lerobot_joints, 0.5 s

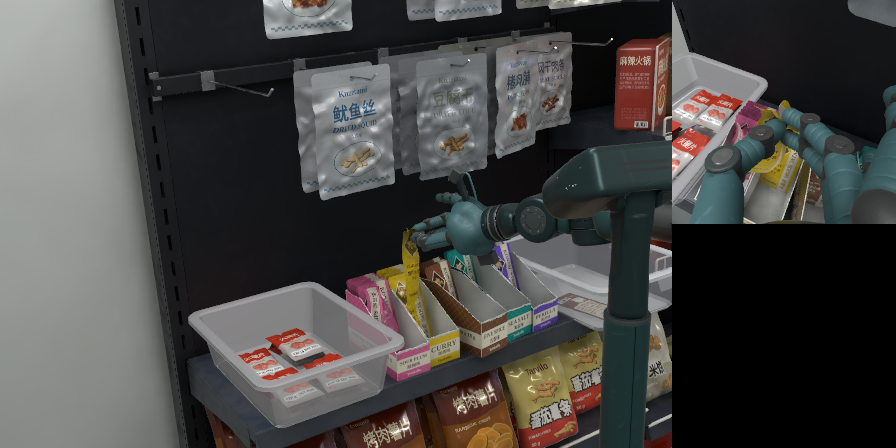R joints -45 -4 109 -18 3 76, 360 487 1319, 42 86 -29, 91 -39 16, 0, tips 0 -8 145, 35 88 140, 12 6 149, -12 4 146, -35 88 140. Camera -968 250 1785, 91 27 -31, 26 -96 -7
{"j1.pos": -45.2, "j2.pos": -3.9, "j3.pos": 108.5, "j4.pos": -17.8, "j5.pos": 3.2, "j6.pos": 75.6, "grip.pos": 0, "thumb_x.pos": 0.0, "thumb_y.pos": -8.1, "thumb_z.pos": 144.7, "index_x.pos": 34.5, "index_y.pos": 87.8, "index_z.pos": 139.8, "middle_x.pos": 11.5, "middle_y.pos": 6.1, "middle_z.pos": 148.9, "ring_x.pos": -11.5, "ring_y.pos": 3.5, "ring_z.pos": 146.1, "little_x.pos": -34.5, "little_y.pos": 87.6, "little_z.pos": 140.2}

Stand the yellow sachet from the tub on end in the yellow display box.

{"j1.pos": -51.3, "j2.pos": -4.9, "j3.pos": 107.0, "j4.pos": -5.5, "j5.pos": 9.8, "j6.pos": 74.8, "grip.pos": 0, "thumb_x.pos": 0.0, "thumb_y.pos": -2.8, "thumb_z.pos": 142.7, "index_x.pos": 34.5, "index_y.pos": 86.3, "index_z.pos": 140.8, "middle_x.pos": 11.5, "middle_y.pos": -2.2, "middle_z.pos": 145.5, "ring_x.pos": -11.5, "ring_y.pos": 2.1, "ring_z.pos": 145.2, "little_x.pos": -34.5, "little_y.pos": 86.1, "little_z.pos": 140.7}
